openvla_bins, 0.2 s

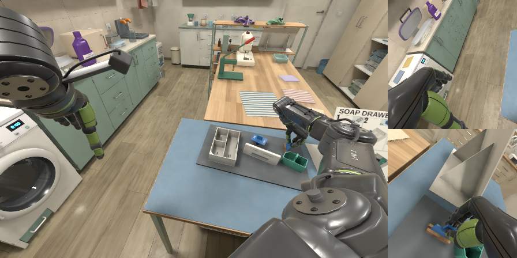R 479 62 778, 0 76 65, 95 20 -23, 1, tips 15 39 124, 22 55 126, 3 55 125, -13 49 122, -28 52 109. L -221 16 351, 0 75 66, 55 55 -63, 96, tips 15 12 123, 21 -106 124, 4 -106 125, -13 -107 122, -28 -104 102. Base. Camera 629, 0 -75 -66

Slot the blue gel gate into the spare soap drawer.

127 117 119 128 127 127 1 128 128 128 128 128 128 128 128 128 128 128 128 128 128 128 128 128 128 128 128 128 255 128 128 128 128 128 128 128 128 128 128 128 128 128 128 128 128 128 128
